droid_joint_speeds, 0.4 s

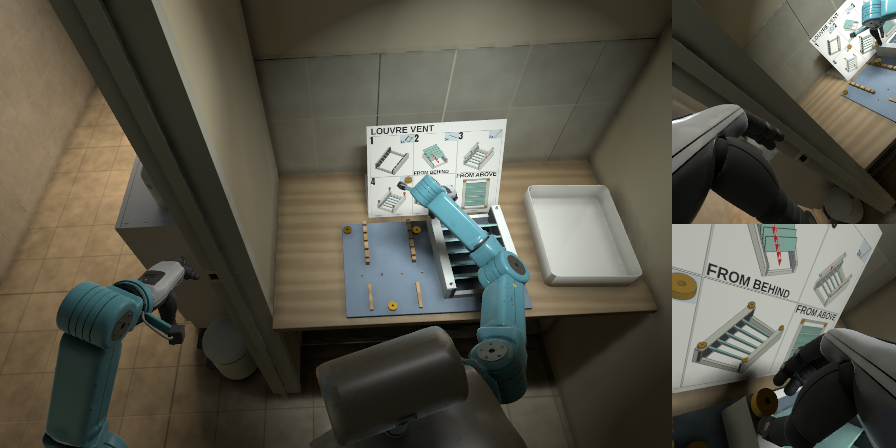R joints 65 49 -35 79 22 -106 81, 575 -517 94, 0 0 -100, 19 -98 0, 35, tips 14 20 124, 22 70 125, 4 70 124. L joints 140 44 -65 85 108 -106 20, 434 217 509, 0 0 -100, -82 57 0, 96, tips 15 12 123, 21 -106 124, 4 -106 125. Torso joints 225. Base. Camera 1 135 1216, 51 -26 -82, -51 -86 -4

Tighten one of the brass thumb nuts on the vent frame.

[0.01, 0.00, 0.00, 0.01, 0.00, -0.02, -0.01, 0.65, 0.001, 0.006, 0.001, 0.000, 0.000, 0.000, 0.000, 0.003, 0.003, 0.00, 0.00, 0.00, 0.00, 0.00, 0.00, 0.00, 0.00, 0.000, 0.000, 0.000, 0.000, 0.000, 0.000, 0.000, 0.000, 0.000, 0.000, 0.000, 0.000, 0.000]
